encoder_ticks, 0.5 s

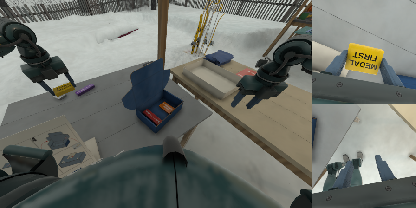R joints 109 64 -105 111 -82 89 -135, 421 -298 244, 1 0 -100, 1 -100 0, 50. L joints 111 82 -103 103 -90 97 -107, 404 457 263, 4 7 -100, 79 -62 -1, 70. Torso joints 416. Base. Head 7 49. Camera 106 10 561, 65 8 -75, 13 -99 0
3286,2777,851,3311,1114,3055,517,50,3315,2977,877,3222,1027,3149,828,70,416,0,0,2048,2131,2605

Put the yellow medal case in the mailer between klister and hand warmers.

3289,2777,853,3311,1117,3058,517,50,3360,2840,887,3375,1132,3133,862,67,414,0,0,2048,2132,2605
